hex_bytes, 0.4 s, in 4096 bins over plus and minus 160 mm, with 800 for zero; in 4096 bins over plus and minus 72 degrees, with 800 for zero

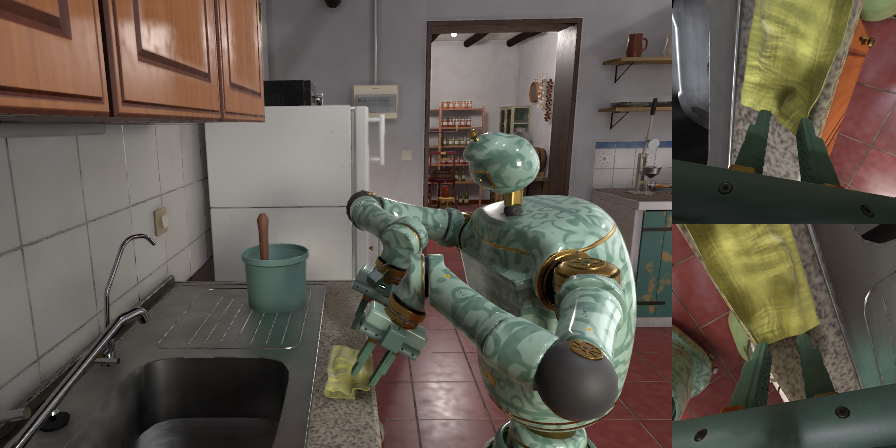R 52 416 960, -39 92 5, -89 -39 22, 26. L 47 435 800, -49 87 4, 87 49 -7, 26. Camera 475, 0 20 98, 100 2 0

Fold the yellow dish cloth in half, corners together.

7DD8AC8308BA777ABFC3572A76665C6D48017EBC44
